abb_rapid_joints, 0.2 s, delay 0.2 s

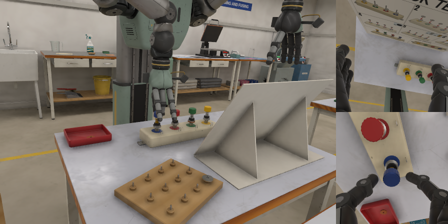R joints 110 46 -129 131 -63 -5 -168, 386 -227 112, 0 0 -100, 92 -39 0, 44, tips 0 -32 145, 23 104 128, 0 30 146, -23 104 128. L joints 123 8 -126 73 -70 40 -119, 620 93 313, 0 0 -100, 0 -100 0, 126, tips 0 76 145, 23 -74 147, 0 -74 147, -23 -74 147. Torso joints 788. Base. Camera 982 -713 357, -71 63 -30, 65 76 7
T_ROB_R: MoveAbsJ [110.3,46.0,-128.9,131.1,-62.6,-4.7,-168.0], vmax, fine, tool0;
T_ROB_R: g_MoveTo 44.2;
T_ROB_R: Set_thumb [0.0,-31.8,145.0];
T_ROB_R: Set_index [23.0,103.5,128.3];
T_ROB_R: Set_middle [0.0,30.1,146.2];
T_ROB_R: Set_ring [-23.0,103.5,128.3];
T_ROB_L: MoveAbsJ [123.5,8.3,-126.4,73.4,-70.4,40.1,-118.7], vmax, fine, tool0;
T_ROB_L: g_MoveTo 126.1;
T_ROB_L: Set_thumb [0.0,75.7,144.9];
T_ROB_L: Set_index [23.0,-74.1,146.5];
T_ROB_L: Set_middle [0.0,-74.1,146.5];
T_ROB_L: Set_ring [-23.0,-74.1,146.5];
Set_torso [788.3];
Set_base [0.0,0.0,0.0];

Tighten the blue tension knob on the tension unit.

T_ROB_R: MoveAbsJ [122.4,36.2,-146.5,132.0,-46.6,-2.0,-171.6], vmax, fine, tool0;
T_ROB_R: g_MoveTo 43.9;
T_ROB_R: Set_thumb [0.0,-31.6,145.2];
T_ROB_R: Set_index [23.0,103.8,128.5];
T_ROB_R: Set_middle [0.0,29.9,146.2];
T_ROB_R: Set_ring [-23.0,103.8,128.5];
T_ROB_L: MoveAbsJ [123.5,8.1,-126.4,73.3,-70.4,40.3,-118.7], vmax, fine, tool0;
Set_torso [787.1];
